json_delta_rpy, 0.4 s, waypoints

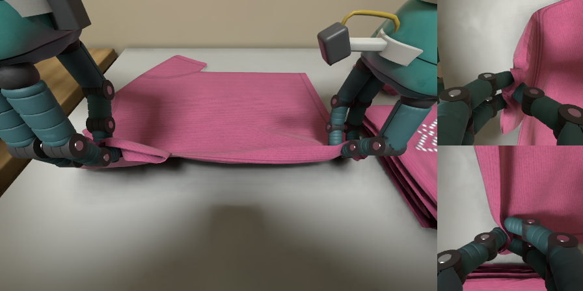R 347 -167 52, 1 0 -100, 100 -1 1, 0, tips 0 -11 146, 12 2 147, -12 2 147. L 304 118 91, -5 0 -100, 100 -1 -5, 0, tips 0 9 145, 12 -3 147, -12 -3 147. Base. Head 0 49. Camera 186 0 227, 66 0 -75, 0 -100 0

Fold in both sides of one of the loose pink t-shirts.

{"right": {"position": {"x": 12.4, "y": -0.1, "z": 15.7}, "rotation": {"roll": 0.0, "pitch": 3.6, "yaw": -0.1}, "thumb": {"thumb_x": 0.0, "thumb_y": 30.5, "thumb_z": -19.0}, "index": {"index_x": 0.0, "index_y": -24.9, "index_z": -15.1}, "middle": {"middle_x": 0.0, "middle_y": -23.5, "middle_z": -13.9}}, "left": {"position": {"x": 39.3, "y": -0.2, "z": 27.3}, "rotation": {"roll": 0.4, "pitch": 2.2, "yaw": 0.1}, "thumb": {"thumb_x": 0.0, "thumb_y": -28.8, "thumb_z": -17.9}, "index": {"index_x": 0.0, "index_y": 22.7, "index_z": -13.8}, "middle": {"middle_x": 0.0, "middle_y": 22.9, "middle_z": -14.1}}, "base": {"forward": -1.0, "left": -0.1, "turn_left": 0.0}, "head": {"pan": 0.1, "tilt": -0.1}}
